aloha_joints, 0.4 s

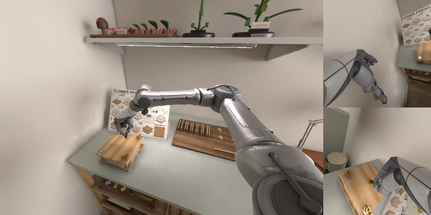R joints 77 58 -68 112 96 -52 -5, 614 -73 146, -2 3 -100, 28 96 2, 0, tips 18 44 132, 18 57 133, 7 49 67, -11 46 60. L joints 102 94 -67 113 -85 82 -135, 504 302 380, 0 0 -100, -100 0 0, 104, tips 9 10 133, 25 -112 135, 6 -113 135, -11 -113 131. Torso joints 687. Base. Head -27 30. Camera 136 -40 560, 77 -39 -51, -45 -89 0
[1.780, 1.649, -1.162, 1.978, -1.481, 1.438, -2.359, 1.00, 0.009, 0.010, 0.133, 0.025, -0.112, 0.135, 0.006, -0.113, 0.135, -0.011, -0.113, 0.131, 1.342, 1.004, -1.181, 1.961, 1.674, -0.907, -0.082, 0.00, 0.018, 0.044, 0.132, 0.018, 0.057, 0.133, 0.007, 0.049, 0.067, -0.011, 0.046, 0.060, 0.687, 0.000, 0.000, 0.000, -0.467, 0.528]

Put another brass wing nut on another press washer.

[1.782, 1.649, -1.161, 1.977, -1.479, 1.440, -2.360, 1.00, 0.009, 0.010, 0.133, 0.025, -0.112, 0.135, 0.006, -0.113, 0.135, -0.011, -0.113, 0.131, 1.394, 0.790, -1.232, 1.848, 1.536, -0.875, 0.037, 0.00, 0.021, 0.076, 0.115, 0.025, 0.025, 0.112, 0.007, 0.048, 0.068, -0.011, 0.046, 0.061, 0.686, 0.000, 0.000, 0.000, -0.467, 0.528]
